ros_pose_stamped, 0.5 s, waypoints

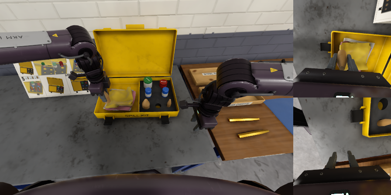R 348 -215 112, 0 0 -100, 100 1 0, 34. L 487 208 135, 0 0 -100, 100 2 0, 31. Base. Head 0 52. Camera 131 0 580, 62 0 -78, 0 -100 0
right_pose: {position: {x: 0.3483, y: -0.2147, z: 0.1122}, orientation: {x: 0.703, y: 0.711, z: -0.001, w: 0.001}}
right_gripper: {position: 0.0338}
left_pose: {position: {x: 0.4870, y: 0.2077, z: 0.1353}, orientation: {x: 0.700, y: 0.714, z: 0.000, w: 0.000}}
left_gripper: {position: 0.0306}
base: {forward: 0.0000, left: 0.0000, turn_left: 0.000}
head: {pan: 0.000, tilt: 0.899}

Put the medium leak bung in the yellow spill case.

right_pose: {position: {x: 0.3484, y: -0.2156, z: 0.1119}, orientation: {x: 0.703, y: 0.711, z: -0.001, w: 0.001}}
left_pose: {position: {x: 0.4976, y: 0.0144, z: 0.1383}, orientation: {x: 0.701, y: 0.714, z: -0.001, w: 0.001}}
left_gripper: {position: 0.0259}
base: {forward: 0.0000, left: 0.0001, turn_left: 0.000}
